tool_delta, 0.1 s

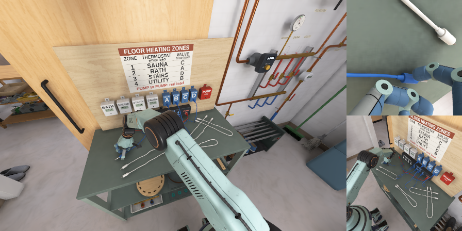R -320 677 386, -32 90 -30, -67 -44 -59, 32, tips 0 28 102, 19 11 133, -19 11 133. Base. Camera 685, 0 66 75, 100 0 0

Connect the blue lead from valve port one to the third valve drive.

R500496507500500500499t500500500i500501501m500500500 B500500500
